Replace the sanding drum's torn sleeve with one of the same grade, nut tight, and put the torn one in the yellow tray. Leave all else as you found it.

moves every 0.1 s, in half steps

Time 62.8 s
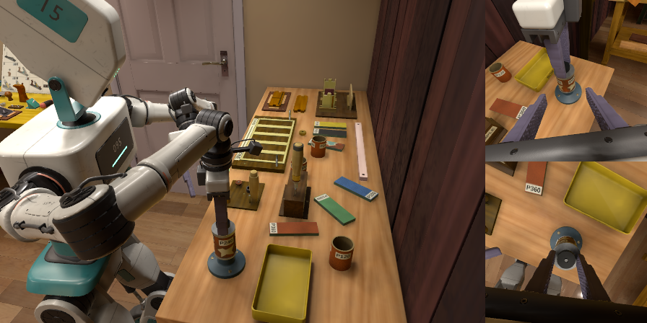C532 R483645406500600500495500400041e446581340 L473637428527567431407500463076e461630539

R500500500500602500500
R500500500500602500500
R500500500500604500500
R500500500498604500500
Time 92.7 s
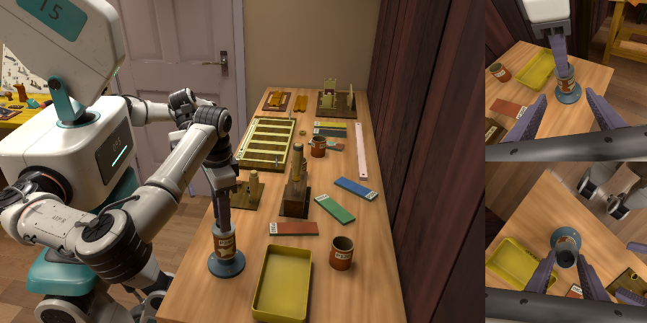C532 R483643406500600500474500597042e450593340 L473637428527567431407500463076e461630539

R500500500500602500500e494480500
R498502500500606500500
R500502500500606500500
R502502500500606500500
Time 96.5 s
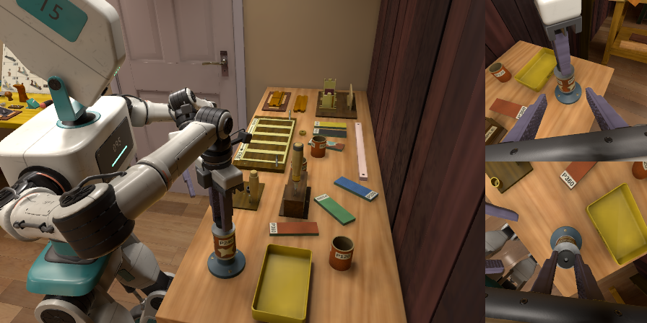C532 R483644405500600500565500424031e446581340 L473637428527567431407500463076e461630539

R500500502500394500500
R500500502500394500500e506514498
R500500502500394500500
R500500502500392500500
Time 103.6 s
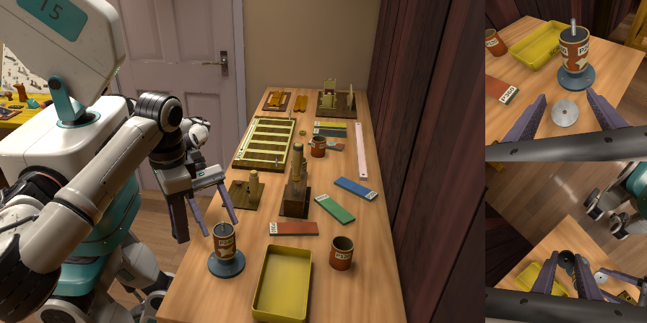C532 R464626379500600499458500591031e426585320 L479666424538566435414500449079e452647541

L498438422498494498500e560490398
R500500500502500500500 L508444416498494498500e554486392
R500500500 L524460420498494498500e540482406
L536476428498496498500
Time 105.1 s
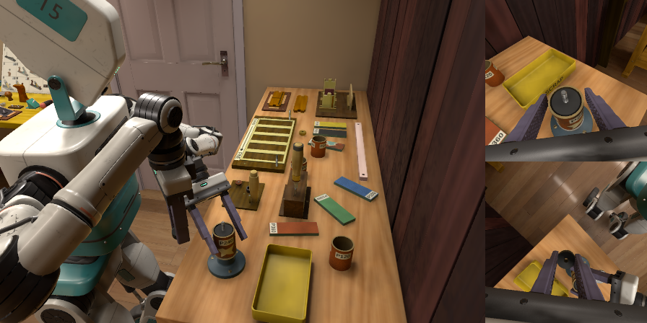C532 R464626379500600500458500591031e426585320 L486657400543564437417500444072e465644511

hold
hold
L500496500
L500490500500500500496
L500484500
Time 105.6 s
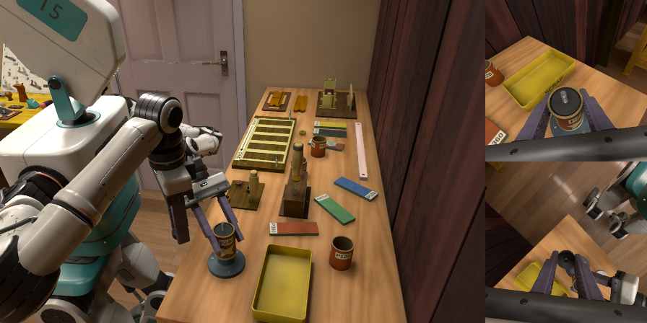C532 R464626379500600500458500591031e426585320 L486657400542565437417500444054e465644511

L500480502
L500484502
L500490502
hold
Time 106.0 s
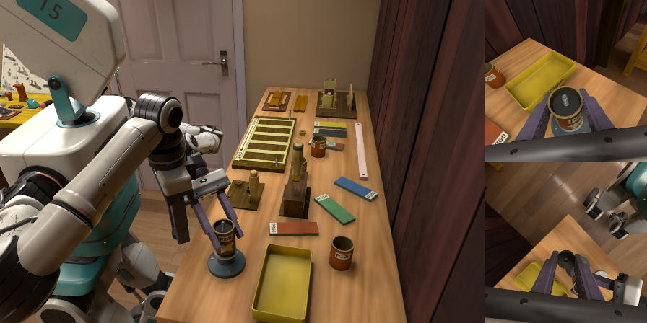C532 R464626379500600500458500591031e426585320 L486654400542565436417500444054e466642511

hold
hold
L500480502
L500460502
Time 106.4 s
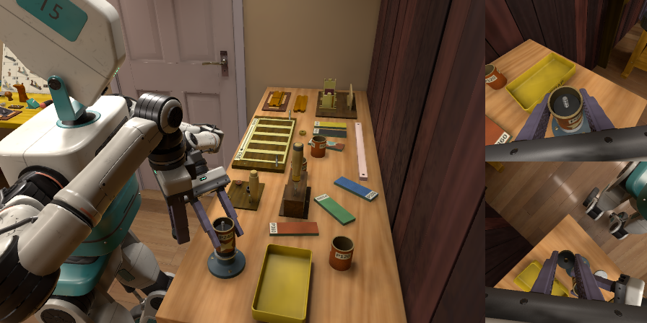C532 R464626379500600500458500591031e426585320 L486652400542565436417500444053e466642510

L500446502
L500438502
L500436502
L500436502
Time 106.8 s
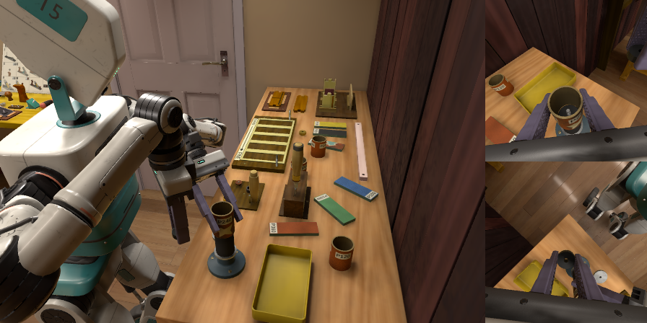C532 R464626379500600500458500591031e426585320 L487638400542564436417500444053e469635507

L502436502500502498500
L506448500500504500500
L528468498500510500500
L554488498500518500500
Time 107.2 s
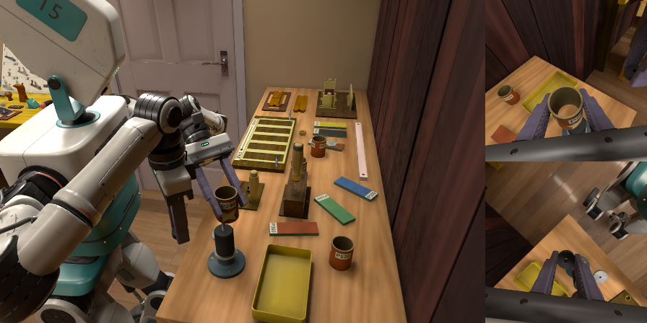C532 R464626379500600500458500591031e426585320 L491629400539564434414500449053e472627506

L576508498500526500500
L590526498500528500500
L590540494498524500500
L584552490498516498500
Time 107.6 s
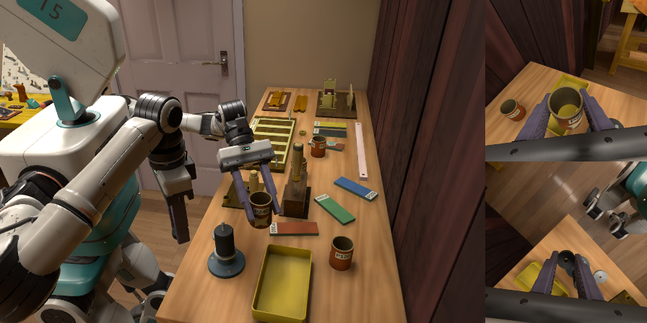C532 R464626379500600500458500591031e426585320 L510635399525564428406499467053e471629509

L570566482500504498500
L554582474500494498500
L538592472500486498500
L524596474500486498500
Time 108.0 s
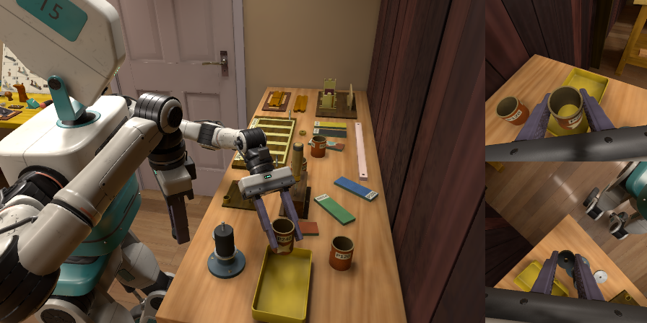C532 R464626379500600500458500591031e426585320 L521653394529564429407500462053e469636504

L512586482500490498500
L504570490500496500500
L500550496
L500532498
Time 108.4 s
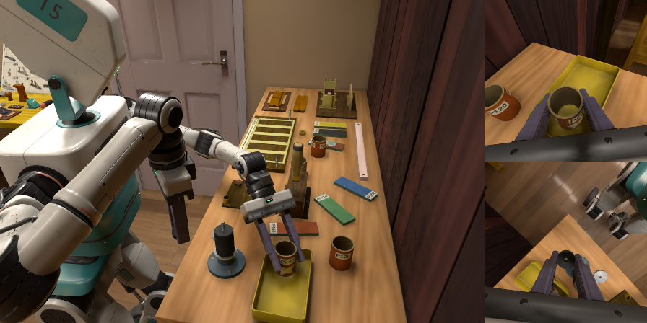C532 R464626379500600500458500591031e426585320 L522667392531564430408500460053e466643503

L500518500
hold
hold
L500498500
hold
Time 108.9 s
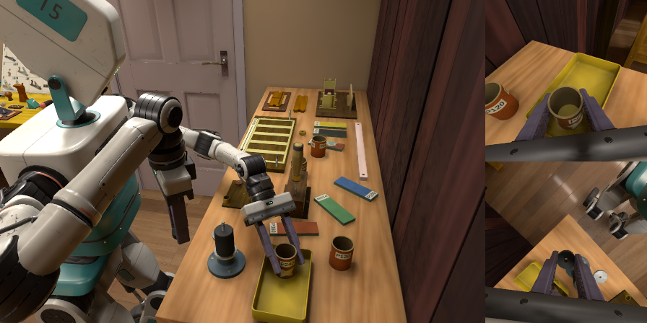C532 R464626379500600500458500591031e426585320 L522669392531564430408500460053e466643503

hold
L500498500
L500500500500500500515
hold
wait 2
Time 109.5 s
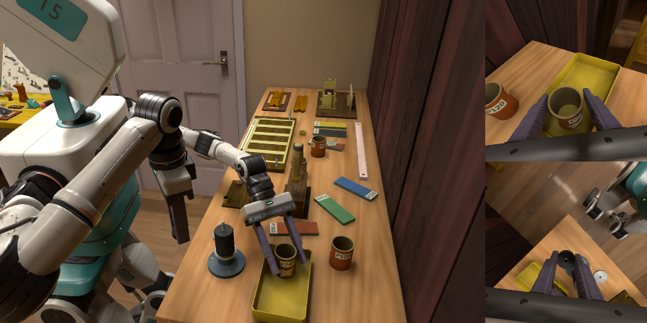C532 R464626379500600500458500591031e426585320 L522668392531564430408500460068e466643503

hold
hold
L500494500
L500478502500498500500
L496456514500494500500
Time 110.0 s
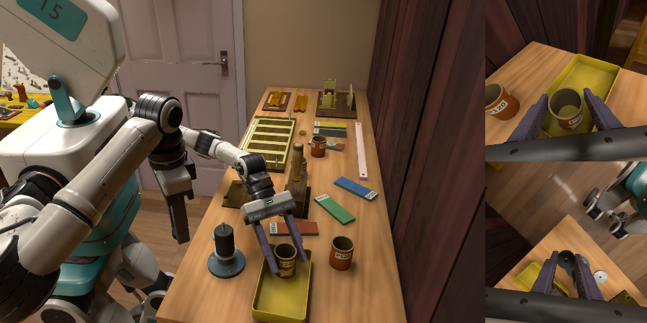C532 R464626379500600500458500591031e426585320 L522666392531564430409500459068e466643503

L486436538500490500500
L478428560500488500500
L472432574500488500500
L468440582500490500500
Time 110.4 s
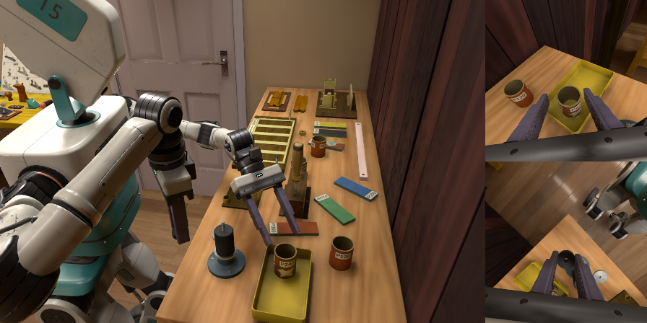C532 R464626379500600500458500591031e426585320 L518652404537564433413500451068e467639513

L466446586500492500500
L466450590500492502500
L468456594502492502500
L478464600502490502500
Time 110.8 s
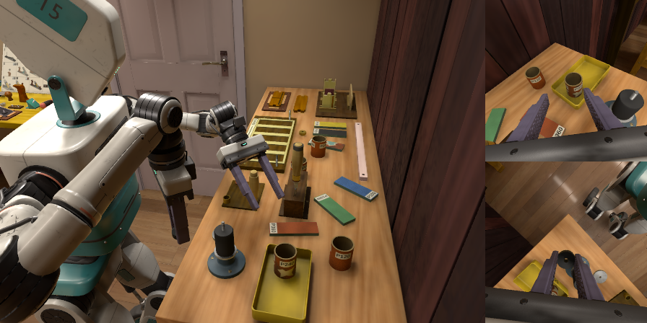C532 R464626379500600500458500591031e426585320 L511640424542564436416500445068e464636529

L492472604500484502500
L504484608500480500500
L516494610502478500500
L524500612502474502500
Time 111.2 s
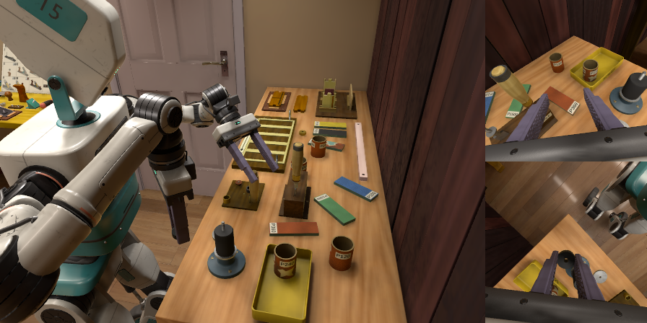C532 R464626379500600500458500591031e426585320 L511636447551564442425500434068e456634546

L532504610500472502500
L536508608500472500500
L540512606500472500500
L544514604500470500500
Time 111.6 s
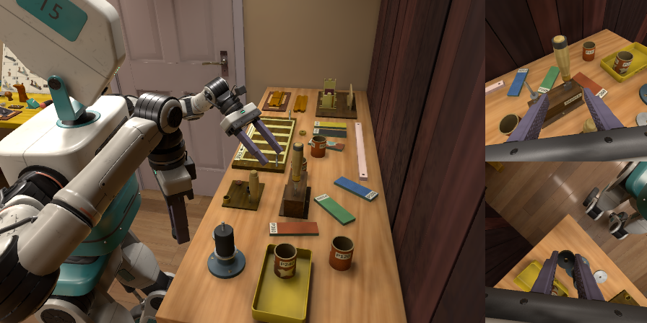C532 R464626379500600500458500591031e426585320 L519638472562564454441500419068e445632559

L546518604502470500500
L548518604502470500500
L550520602500468500500
L550522600500468500500
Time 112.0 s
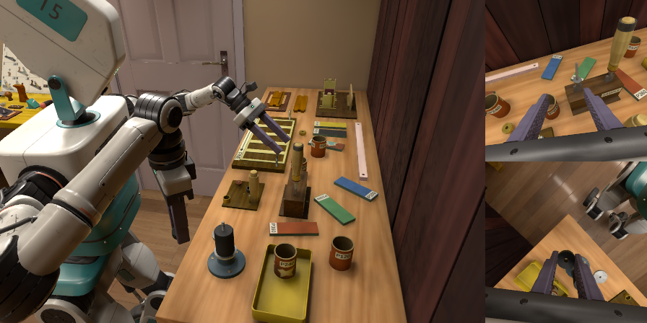C532 R464626379500600500458500591031e426585320 L530642495571564470461500408068e437631565

L550524602500470500500
L552524600500470500500
L552526598502468500500
L552526596502468500500
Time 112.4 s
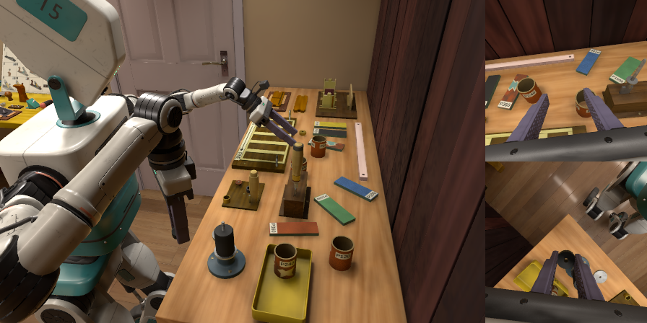C532 R464626379500600500458500591031e426585320 L542647517575565488484500401068e434631567

L550526592500470500500
L544524582500474498500
L532518560502480498500
L520510536502486500500
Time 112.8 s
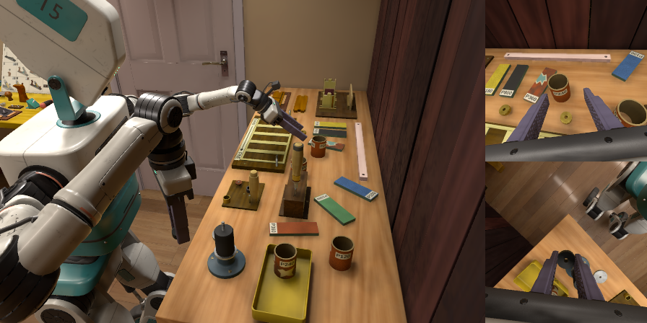C532 R464626379500600500458500591031e426585320 L551652535577564502503500400068e436633565

L510504514
L502500504
hold
hold
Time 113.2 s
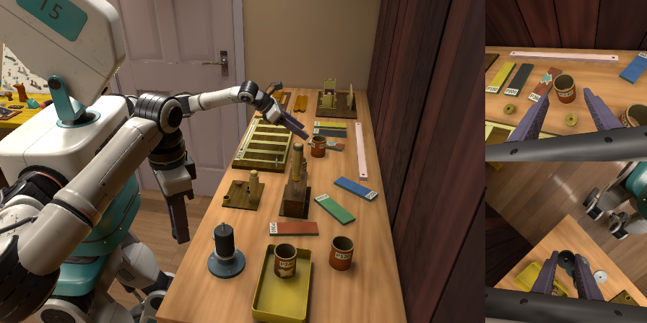C532 R464626379500600500458500591031e426585320 L552653537576564505506500400068e437633564

L514508502
L532518504
L552532506
L564544510
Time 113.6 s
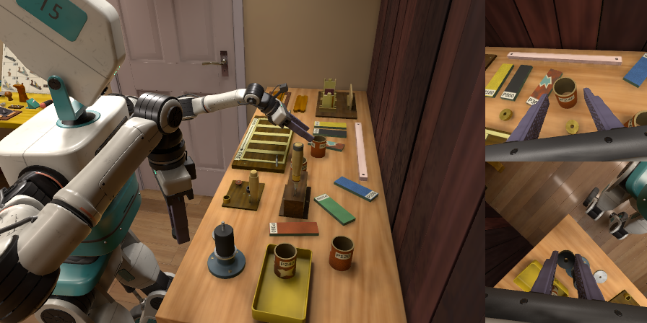C532 R464626379500600500458500591031e426585320 L559657538576565505506500400068e441635561

L564554508
L556556506
L542544502
L530526502
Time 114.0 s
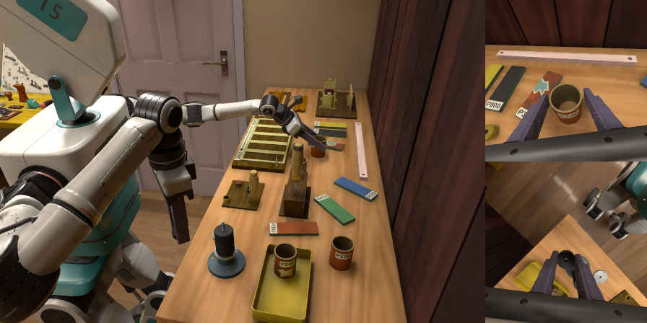C532 R464626379500600500458500591031e426585320 L571668539576565505506500400068e448638553

L516510502
L504504500
hold
hold
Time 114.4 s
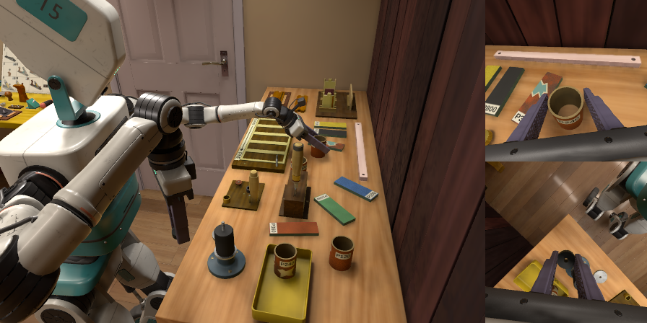C532 R464626379500600500458500591031e426585320 L573669539576564505506500400068e449638551

L500500500500500500497
L500500500500500500496
hold
hold
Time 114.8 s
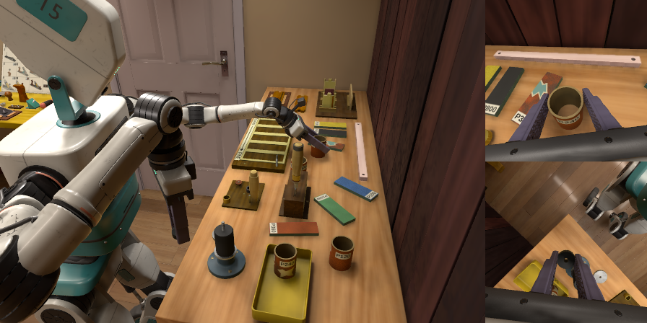C532 R464626379500600500458500591031e426585320 L573670539576564505506500400064e449638551

L500500500500500500497
hold
L500500500500500500497
hold
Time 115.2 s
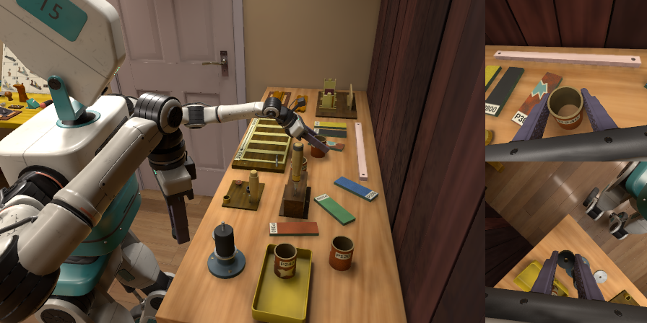C532 R464626379500600500458500591031e426585320 L573670539576564505506500400058e449638551

L500500500500500500497
hold
L500500500500500500497
hold
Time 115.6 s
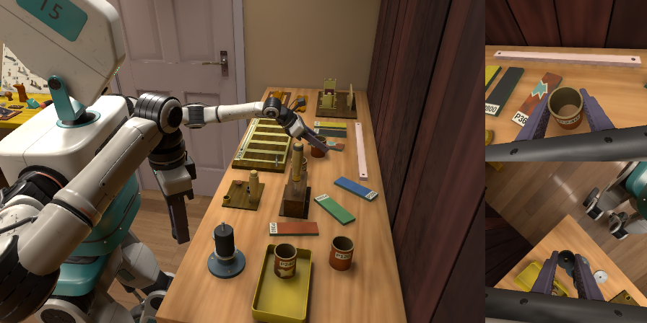C532 R464626379500600500458500591031e426585320 L573670539576564505506500400053e449638551

hold
hold
L498480498500502500500
L492460492500504500500
L474444472500512500500
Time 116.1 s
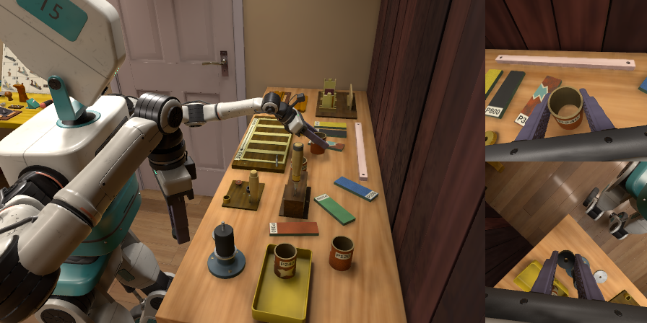C532 R464626379500600500458500591031e426585320 L572664537576564503503500400053e449637552

L454438452500518500500
L438440440500520500500
L432448432498522500500
L430452428498522500500
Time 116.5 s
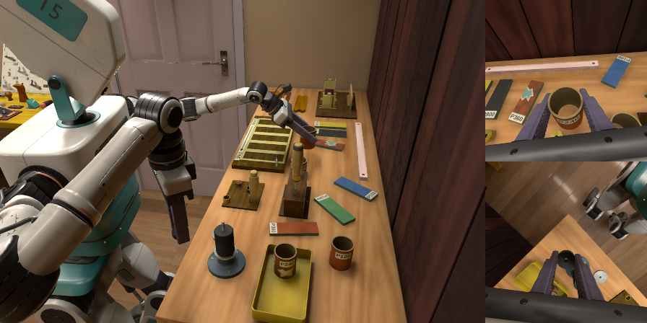C532 R464626379500600500458500591031e426585320 L558651524576564491488500401053e443634559

L428454426500522502500
L426458426500522502500
L428460424500522500500
L428462420500522500500
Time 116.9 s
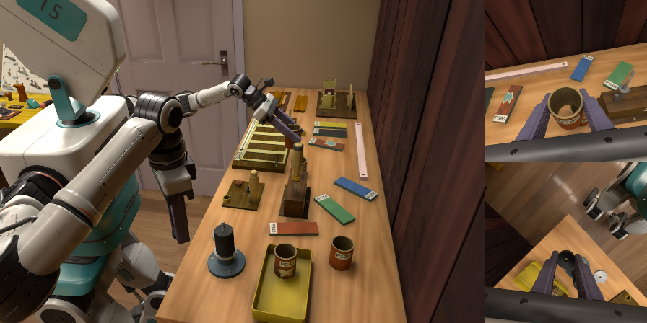C532 R464626379500600500458500591031e426585320 L542642507574564479472501404053e439632563

L430464418498522502500
L434468414498520502500
L436470410500520502500
L438472408500520502500
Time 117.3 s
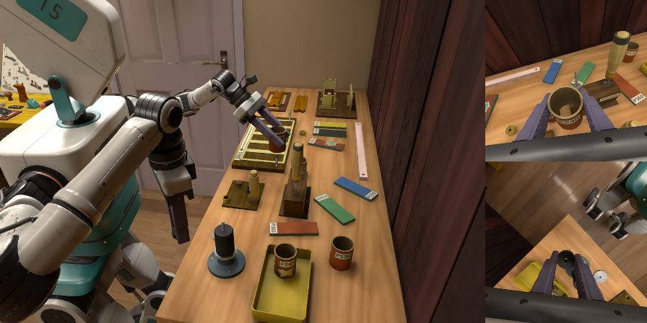C532 R464626379500600500458500591031e426585320 L527634488569564468458500409053e441630562

L442474406500520500500
L444480404500520500500
L448482402498518500500e542492462
L450482402498518500500e546492454
